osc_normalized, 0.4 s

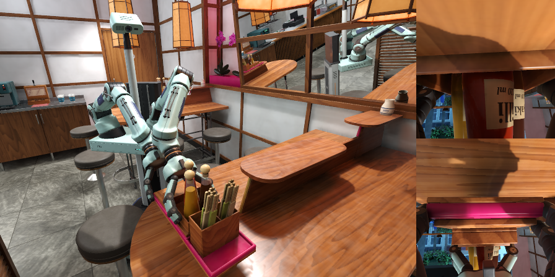R 614 505 1013, 52 63 -57, -73 68 8, 138, tips 0 -81 177, 15 81 179, -15 79 179. L 751 652 1050, 51 55 -66, -73 68 0, 119, tips 0 72 177, 15 -69 178, -15 -69 178. Camera 1273 819 1483, -91 -22 -35, -22 97 -2

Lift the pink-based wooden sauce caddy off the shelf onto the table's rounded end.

[0.004, -0.004, -0.296, 0.000, 0.000, -0.001, -0.63, 0.000, 0.000, 0.000, 0.000, 0.000, 0.000, 0.000, 0.000, 0.000, 0.005, -0.006, -0.293, 0.000, 0.000, -0.001, -0.36, 0.000, 0.000, 0.000, 0.000, 0.000, 0.000, 0.000, 0.000, 0.000]
